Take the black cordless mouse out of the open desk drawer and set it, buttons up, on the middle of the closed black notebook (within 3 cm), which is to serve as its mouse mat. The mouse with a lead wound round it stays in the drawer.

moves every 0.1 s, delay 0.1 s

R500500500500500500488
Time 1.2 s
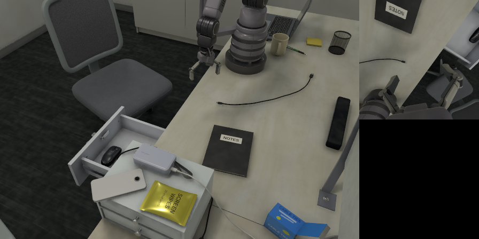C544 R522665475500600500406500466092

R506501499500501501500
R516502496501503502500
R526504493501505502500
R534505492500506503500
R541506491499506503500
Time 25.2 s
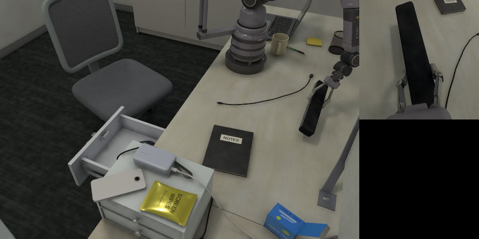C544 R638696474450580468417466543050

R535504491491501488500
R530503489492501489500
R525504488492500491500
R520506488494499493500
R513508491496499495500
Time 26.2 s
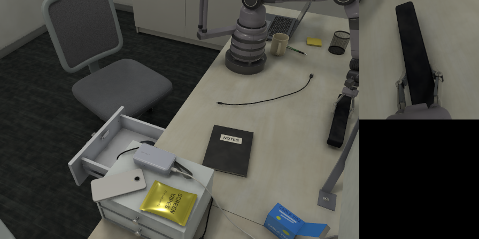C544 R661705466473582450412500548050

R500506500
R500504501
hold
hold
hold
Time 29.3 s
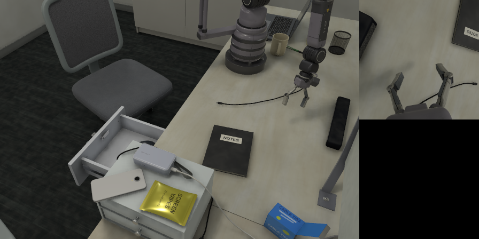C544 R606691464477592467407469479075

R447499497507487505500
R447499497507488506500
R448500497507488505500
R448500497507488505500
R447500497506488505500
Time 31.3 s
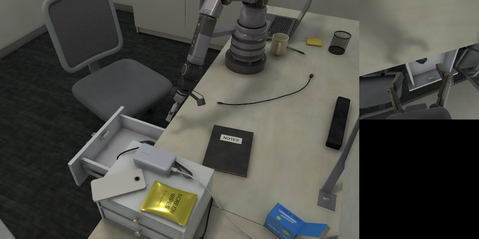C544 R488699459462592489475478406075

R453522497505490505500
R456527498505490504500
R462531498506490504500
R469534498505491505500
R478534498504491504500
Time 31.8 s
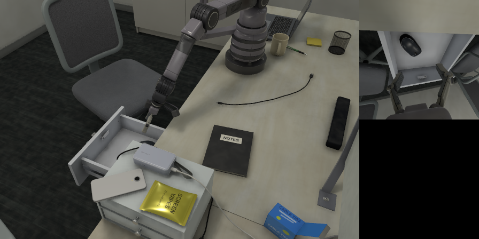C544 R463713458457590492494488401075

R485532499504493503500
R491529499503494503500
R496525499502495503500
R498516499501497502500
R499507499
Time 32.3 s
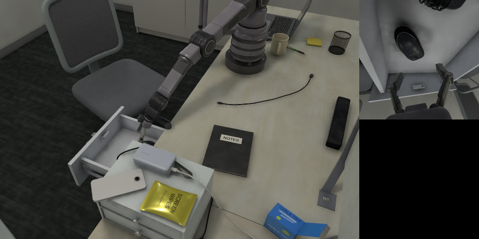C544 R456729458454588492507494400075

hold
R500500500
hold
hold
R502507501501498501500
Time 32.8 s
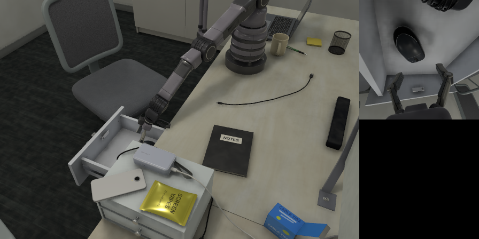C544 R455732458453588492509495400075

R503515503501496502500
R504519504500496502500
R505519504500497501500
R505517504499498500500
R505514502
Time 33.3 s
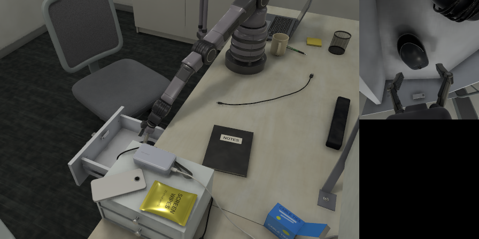C544 R457738459451587490514496401075

R504511502499499499500
R503508502
R501504501
hold
hold
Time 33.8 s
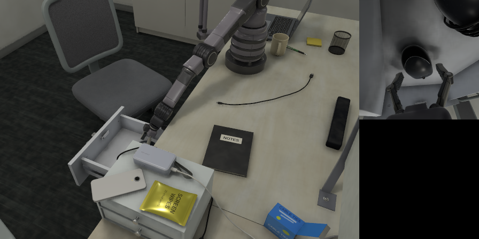C544 R459745460452587488516495401075

R500500500500500500463
hold
hold
hold
hold
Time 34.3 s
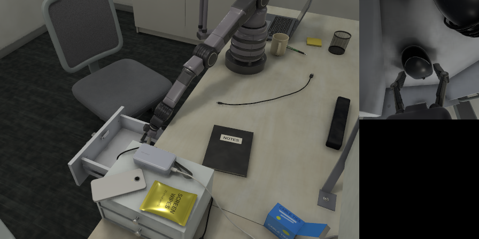C544 R459745460452587488516495401061

hold
hold
hold
hold
hold
R499489499
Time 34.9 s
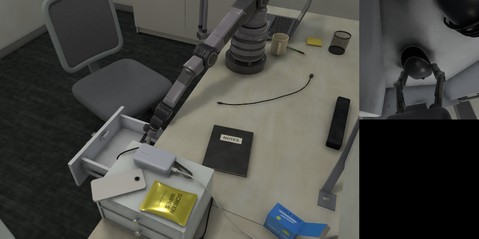C544 R459745460452587488516495401055

R498477499
R497466498
R497459498
R498453497
R501450496
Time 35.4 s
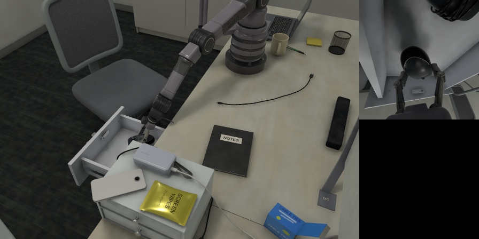C544 R458731460452587488516495401055

R505450495
R510452493
R518455490
R525459488
R533467486
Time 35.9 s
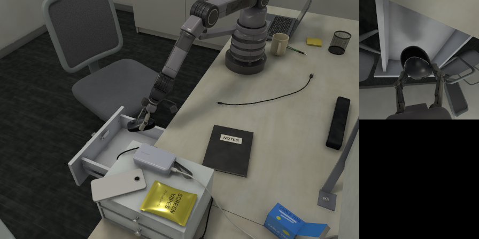C544 R462704456452587488515495401055

R539474485
R543481484
R546486483
R547491483
R547495483
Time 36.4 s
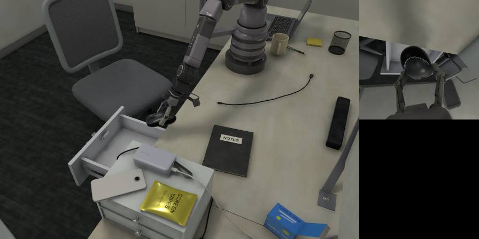C544 R481691449452587488516495401055

R547498483
R548500483
R548502483
R547504483
R546506484
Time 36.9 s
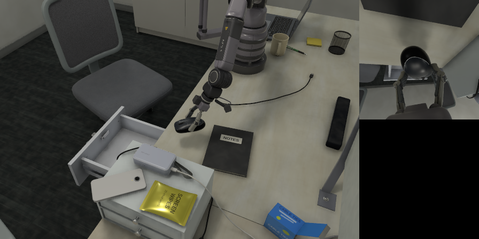C544 R508689439452587488516495401055

R545507484
R541508486
R536509487
R530509489
R525510491
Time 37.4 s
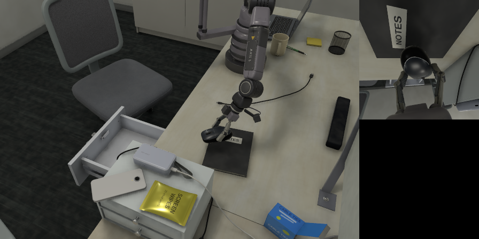C544 R534693429452587488515495401055

R520510493
R515509495
R507505497
hold
hold
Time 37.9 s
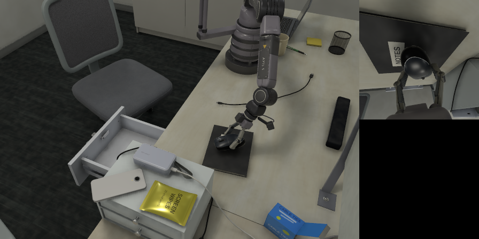C544 R544698426452587488515495401055

hold
R500505500
R501510500
R501512500
R500510500
R500508500
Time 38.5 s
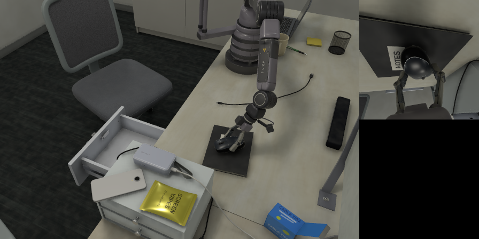C544 R544701426452587488515495401055

R500506500
hold
hold
R500504500500500500533
hold
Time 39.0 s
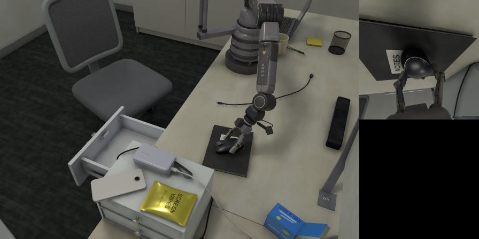C544 R544704425452587488516495401055

hold
R500500500
hold
hold
hold
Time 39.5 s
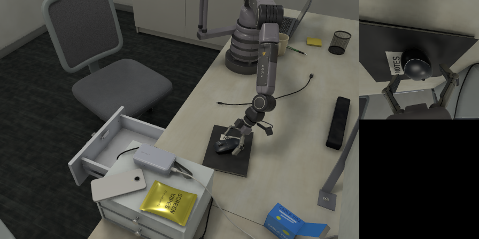C544 R544705425452587488516495401088

hold
R500495500500500500504
R500486501
R501477503
R503469506
R505466510
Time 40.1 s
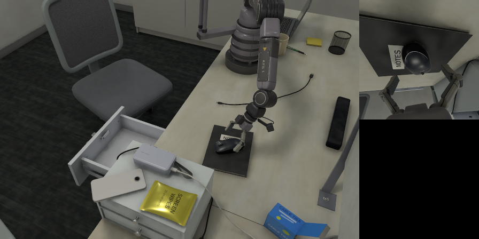C544 R544699426452587487516494401092

R506466513
R506470515
R506474515
R506479514
R506483512
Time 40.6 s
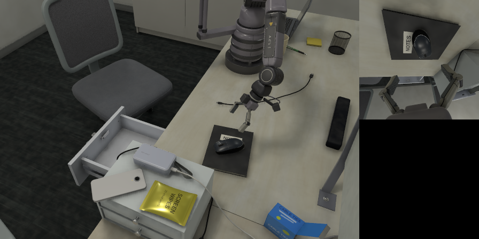C544 R547683432452587487516494401092

R504489509
R502496504
hold
hold
hold
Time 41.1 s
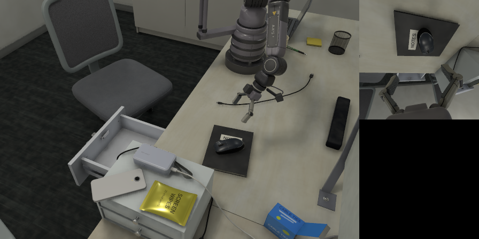C544 R549677437452587487516494401092

hold
hold
hold
hold
hold
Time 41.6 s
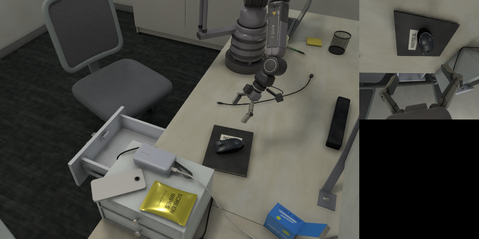C544 R549677437452587488516495401092

hold
hold
hold
hold
hold
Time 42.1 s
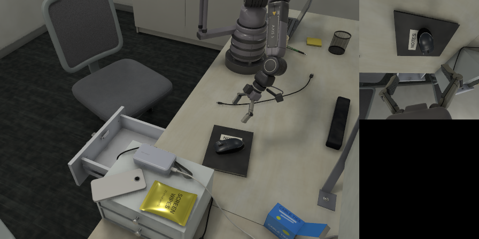C544 R549677437452587488516495401092

done
